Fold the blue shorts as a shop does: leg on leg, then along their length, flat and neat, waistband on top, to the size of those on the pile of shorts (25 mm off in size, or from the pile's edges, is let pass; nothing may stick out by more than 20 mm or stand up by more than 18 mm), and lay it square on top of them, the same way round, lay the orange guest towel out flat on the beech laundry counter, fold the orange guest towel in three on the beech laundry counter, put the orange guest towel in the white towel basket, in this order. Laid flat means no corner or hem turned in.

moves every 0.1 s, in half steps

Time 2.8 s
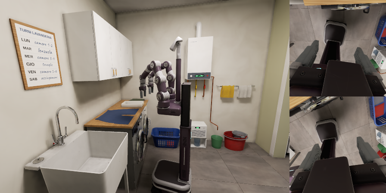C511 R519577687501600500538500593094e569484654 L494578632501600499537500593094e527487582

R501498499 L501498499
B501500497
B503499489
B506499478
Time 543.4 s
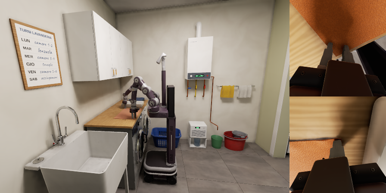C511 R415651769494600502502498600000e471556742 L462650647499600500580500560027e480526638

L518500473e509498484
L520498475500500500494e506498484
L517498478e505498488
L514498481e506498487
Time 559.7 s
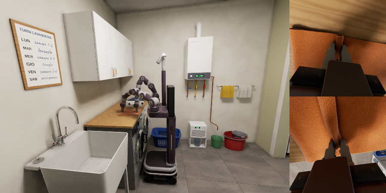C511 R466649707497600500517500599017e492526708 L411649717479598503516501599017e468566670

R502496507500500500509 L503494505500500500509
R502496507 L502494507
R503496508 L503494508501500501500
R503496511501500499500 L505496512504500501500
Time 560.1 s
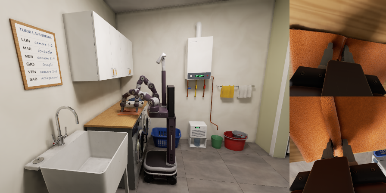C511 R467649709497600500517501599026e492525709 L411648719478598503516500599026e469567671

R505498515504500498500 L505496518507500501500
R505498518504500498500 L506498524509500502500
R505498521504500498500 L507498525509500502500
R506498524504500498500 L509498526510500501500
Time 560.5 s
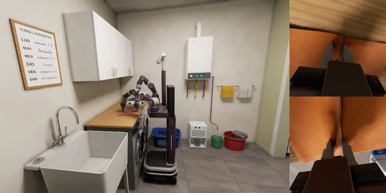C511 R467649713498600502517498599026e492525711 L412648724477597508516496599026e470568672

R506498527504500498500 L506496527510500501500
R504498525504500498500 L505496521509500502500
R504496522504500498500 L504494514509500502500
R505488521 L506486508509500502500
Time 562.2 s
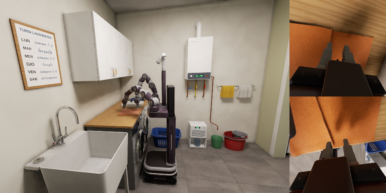C511 R469638725501600503517497599029e502519716 L416638729471594518516487598029e475557670

hold
hold
hold
R499506489500500500496 L498506487497500497496
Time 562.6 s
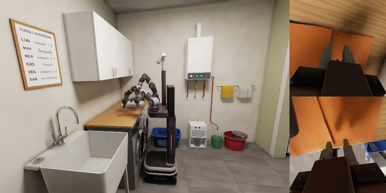C511 R469638725501600503517497598026e502519716 L416638729471594517516487598027e475557670

R496514478497500500491 L494514476494500495492
R494520468 L493522469491500495500
R492522464497498500496 L492524466491500495495
R494522465497498500500 L494524468491500495500
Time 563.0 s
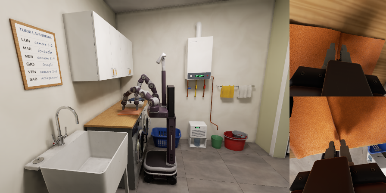C511 R468643718501600502516498599016e498522714 L414643723475596512516492598016e472559670

R495520469496500502500 L494520471493500496500
R497518476 L494518476
R498516482 L496516483499500499500
R499514483 L498514487
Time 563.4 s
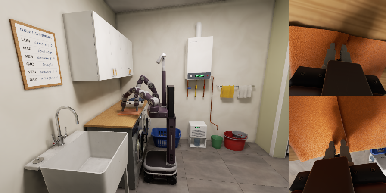C511 R467647714501600500517500599016e493524712 L413647719477597509516494599016e470561669

R498512485 L498512487
R499510486 L499508489
R499508489 L501506490
R501504493
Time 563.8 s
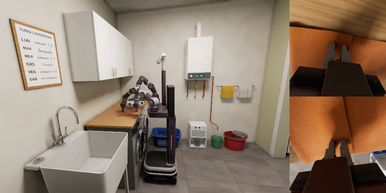C511 R466649712501600500516500599016e491526711 L412649717477597509516494599016e469562668

hold
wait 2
R501500499 L500500497
hold
R501500499 L501500499
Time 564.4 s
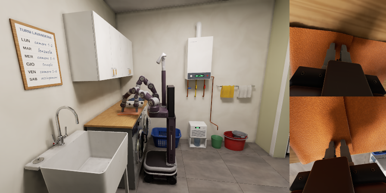C511 R466650712500600500516500599016e490527711 L412649717477597509516494599016e469562668

R501500499 L501500499
hold
R501500499 L501500499
L501502499
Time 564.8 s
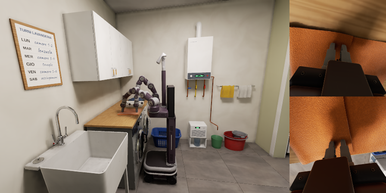C511 R466650712500600500516500599016e490527711 L412650717477597509516494599016e469562668

R503500497 L503500497
R503500494500498500500
R502500491 L503500497
R501500490500498500500 L503502494500498500500
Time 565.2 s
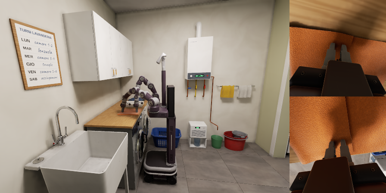C511 R466650711500600500516500599016e490527710 L412650717477597509516494599016e469562668

R501500487500498500500 L504500493
R502500486500496500500 L504500493500496500500
R502500486 L504500493
R502500486500498500500 L504500493500498500500
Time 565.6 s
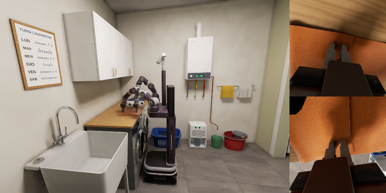C511 R466650709501600500514500599016e490527709 L413650716477597509514494599016e469561668

R502500486500498500500 L503500494500498500500
R502500489500496500500 L503500494
R501500490 L503500494500498500500
hold
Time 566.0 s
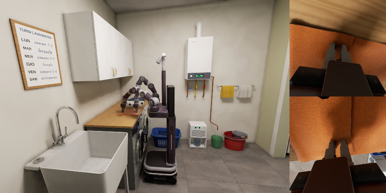C511 R466650707501600500512500599016e490527708 L413650715477597508512494599016e470561668

hold
hold
hold
R503492497500500500503 L501492496500500500503
R503484497500500500505 L503484494500500500505
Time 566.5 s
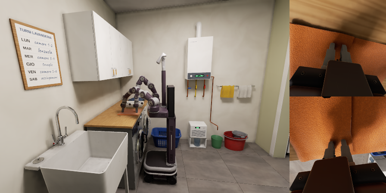C511 R466649707501600500512500599021e491527707 L413649715477597508512494599021e470560668

R501476499 L501476493
R501474499500500500503 L503472494500500500503
R501474499 L501470493
R501478499500500500503 L504474490500500500503
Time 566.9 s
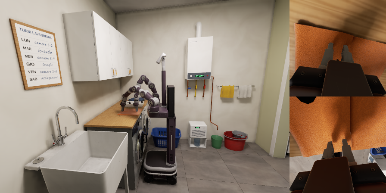C511 R467644707501600500512500599027e495523708 L413644714477597508512494599027e470557666

R499482499 L503480481499500499500
R496486499500500500503 L504482471498500496503
R494488497 L505486456498500493500
R494490497501500501503 L505486443497500495503
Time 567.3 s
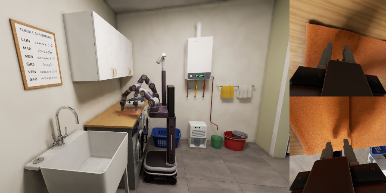C511 R465642707500600500512500599033e497522708 L414641707480598507512495599033e471552663

R494490497 L507486432497500495500
R491490498500500500504 L510486426497500495504
R490492499 L513488423498500493500
R489494498500502500503 L514490424497500492503
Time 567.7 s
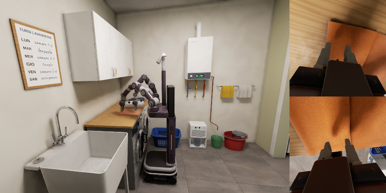C511 R463640707500600500512500599040e497522708 L416639692484599506512496599040e471544655

R486494498 L516494431495500493500
R486496498500500503500 L518496438497502495500
R486498498 L525498445497502495500
R481498497 L531498450495500493500
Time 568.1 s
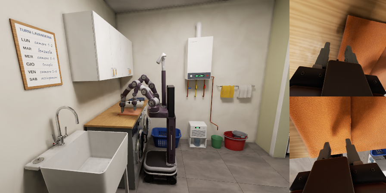C511 R460640706499600500512500599040e496522708 L420638680488599504513497599040e472539648

R473498494 L538500454495500493500
R468498493500502500503 L546502455498500493504
R467498492 L550504456498500493500
R465498491500500503500 L553504459497500495500
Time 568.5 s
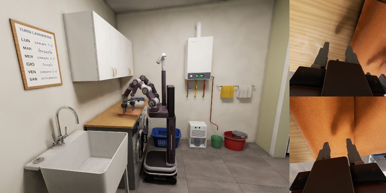C511 R453640705500600500513500599043e493524707 L429639670492600503513498599044e476534644

R465498491500500503500 L552502460495500493500
R467498492500500503503 L549502463497500492500
R474498493 L539502471498500493500
R481500494 L531502477497502495503
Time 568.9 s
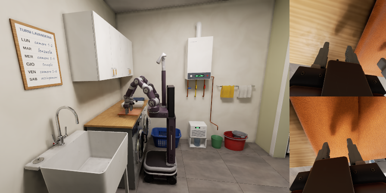C511 R446640704499600500513500599046e490526706 L438640664497600501513499599045e479530641

R490498496 L520500486
R496498499
hold
hold
hold
